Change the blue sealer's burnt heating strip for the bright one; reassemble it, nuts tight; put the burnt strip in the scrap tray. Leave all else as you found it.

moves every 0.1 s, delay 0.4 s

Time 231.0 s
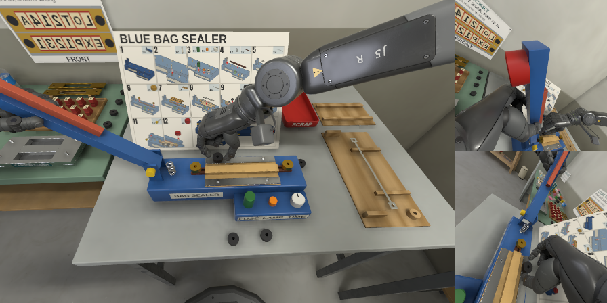C550 R496590322500600500402500519017t515524624i515570625m507544574r490540566l479539559e582504291 L428551311598517506506500400016t515475624i515434626m506455562r490457555l478459551e366551208 E496540

R501500499500491500500i500495500
R501500499500468499500t500506499i500496499
R502500500500448500500t501512497i501494497m500500497r500500497l500500498e507558531
R503500501500439500500t501515496i501492497
R501499500500437501500t500512497i501490497m500500497r500500497l501500497
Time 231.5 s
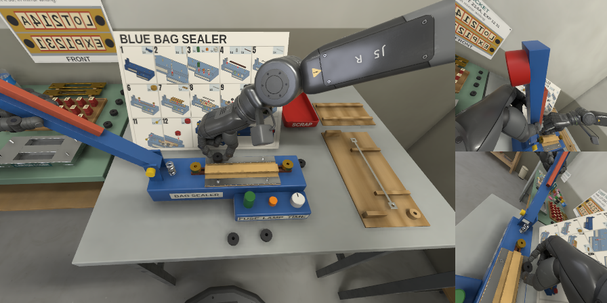C550 R496590322500600500402500517012t515527625i515565626m507544574r490540566l479539559e583505293 L428551311598517506506500400016t515475624i515434626m506455562r490457555l478459551e366551208 E496540

R500499499500437500500t499510498m500500497r500500497
R500499499500437500500i502488497m500500497r500500497l501501498
R500499499500437500500m500500497r500500497l500500498
R501499499500438499500
R501499499501437499500i502489497m500500497r500501497l500500498
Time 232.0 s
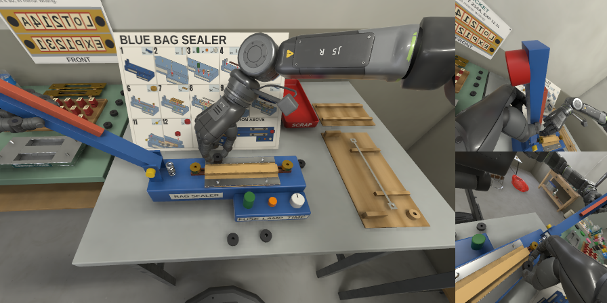C550 R496591322500600500428500430008t516531624i515564625m507544571r490540563l479539557e575529306 L428551311598517506506500400016t515475624i515434626m506455562r490457555l478459551e366551208 E496540

R500499499501437499500e454496496
R500499499501436499500
R501499499501437499500t499510497m500500497r500501498l500501498e474488493
R501499499501437500500
R501499499501437499500
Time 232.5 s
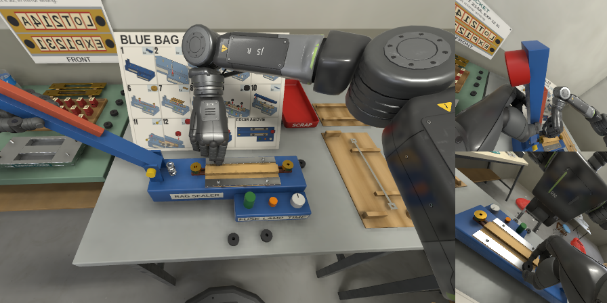C550 R497590322499600500521500402008t516531625i515564625m507544567r490540560l479540554e554534309 L428551311598517506506500400016t515475624i515434626m506455562r490457555l478459551e367551208 E496540

R501499499501437499500m500501499r500501499l500501499
R500499499501437500500e509469490
R501499499501438501500e516461487
R501499499501438500500
R501499499500437499500
